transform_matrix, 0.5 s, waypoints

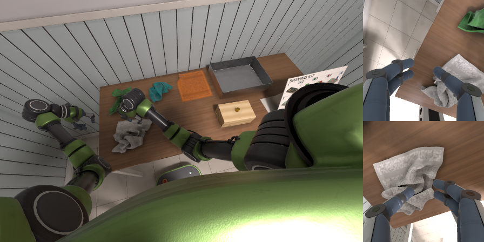R 491 149 143, 0 0 -100, -38 -93 0, 34, tips 0 -26 145, 12 25 147, -12 26 147. L 551 409 141, 0 0 -100, 34 -94 0, 34, tips 0 26 145, 12 -25 146, -12 -25 146. Base. Camera 89 -9 835, 41 -14 -90, -30 -95 1
right matrix: 0.926 -0.377 0.001 0.491 -0.377 -0.926 -0.001 0.149 0.001 0.001 -1.000 0.143; gripper: 0.034; thumb: 0.000 -0.026 0.145; index: 0.012 0.025 0.147; middle: -0.012 0.026 0.147
left matrix: 0.941 0.338 0.000 0.551 0.338 -0.941 0.000 0.409 0.000 0.000 -1.000 0.141; gripper: 0.034; thumb: 0.000 0.026 0.145; index: 0.012 -0.025 0.146; middle: -0.012 -0.025 0.146
base: 0.000 0.000 0.000

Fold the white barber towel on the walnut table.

right matrix: 0.926 -0.376 -0.001 0.491 -0.376 -0.926 0.002 0.147 -0.001 -0.001 -1.000 0.143; middle: -0.012 0.025 0.146
left matrix: 0.941 0.338 -0.002 0.551 0.338 -0.941 0.002 0.406 -0.001 -0.003 -1.000 0.141; index: 0.012 -0.026 0.147
base: 0.001 -0.001 0.000
